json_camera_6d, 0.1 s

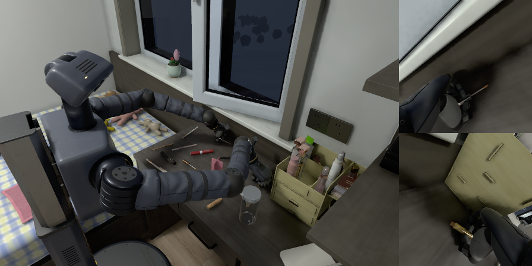R 278 234 1198, 0 82 57, 84 31 -45, 1, tips 18 34 106, 18 57 108, 6 44 65, -9 40 58, -21 40 53. L 120 43 1469, 1 82 57, -62 45 -64, 1, tips 18 -34 106, 18 -57 108, 7 -44 65, -10 -41 58, -21 -40 52. Base. Camera 880, 0 -82 -57
{"right": {"position": [0.278, 0.234, 1.198], "rotation": [0.544, -0.483, 0.686, 0.839, 0.311, -0.446], "gripper": 0.001, "thumb": [0.018, 0.034, 0.106], "index": [0.018, 0.057, 0.108], "middle": [0.006, 0.044, 0.065], "ring": [-0.009, 0.040, 0.058], "little": [-0.021, 0.040, 0.053]}, "left": {"position": [0.120, 0.043, 1.469], "rotation": [0.787, 0.349, -0.509, -0.617, 0.454, -0.643], "gripper": 0.001, "thumb": [0.018, -0.034, 0.106], "index": [0.018, -0.057, 0.108], "middle": [0.007, -0.044, 0.065], "ring": [-0.010, -0.041, 0.058], "little": [-0.021, -0.040, 0.052]}, "base": [0.000, 0.000, 0.000]}

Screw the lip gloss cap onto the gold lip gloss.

{"right": {"position": [0.277, 0.224, 1.192], "rotation": [0.544, -0.483, 0.686, 0.839, 0.312, -0.446], "gripper": 0.000, "thumb": [0.018, 0.040, 0.103], "index": [0.020, 0.050, 0.104], "middle": [0.006, 0.044, 0.064], "ring": [-0.010, 0.041, 0.058], "little": [-0.021, 0.041, 0.052]}, "left": {"position": [0.119, 0.034, 1.462], "rotation": [0.789, 0.349, -0.505, -0.614, 0.452, -0.647], "gripper": 0.000, "thumb": [0.018, -0.040, 0.104], "index": [0.020, -0.051, 0.104], "middle": [0.007, -0.044, 0.064], "ring": [-0.010, -0.041, 0.057], "little": [-0.021, -0.040, 0.052]}, "base": [0.000, 0.000, 0.000]}
